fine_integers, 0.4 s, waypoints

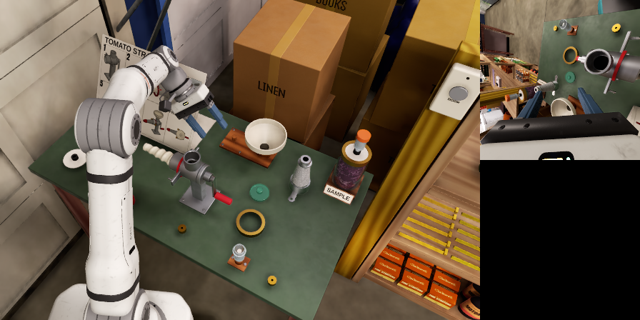R 572 -130 276, -28 -59 -75, 4 78 -63, 70. Camera -137 -260 1111, 59 4 -81, 9 -100 2
57217,-12989,27618,-1881,-27169,9493,6983

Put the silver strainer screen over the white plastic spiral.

57908,-20353,25890,-9022,-27148,11034,6983
